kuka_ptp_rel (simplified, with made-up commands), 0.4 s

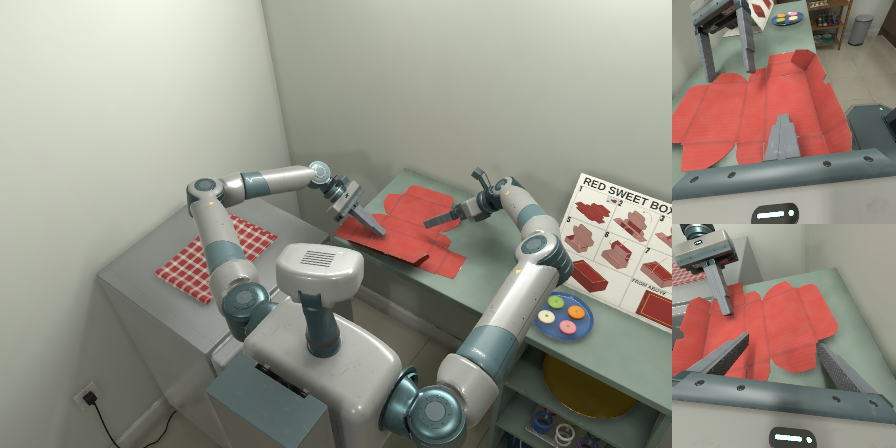R joints 100 7 -123 55 -13 50 -56, 754 114 36, -3 73 -68, 94 -21 -27, 128. L joints 91 62 -103 95 141 -52 105, 617 251 18, 9 -79 -61, -99 -10 -1, 0. Torso joints 629. Base. Camera -424 -481 1316, 54 47 -70, 58 -81 -9

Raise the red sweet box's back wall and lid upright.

R: PTP_REL {A1 2.13, A2 2.15, A3 2.30, A4 3.30, A5 0.33, A6 4.48, A7 -0.45}
L: PTP_REL {A1 0.04, A2 0.10, A3 0.00, A4 0.12, A5 -0.02, A6 0.02, A7 0.02}
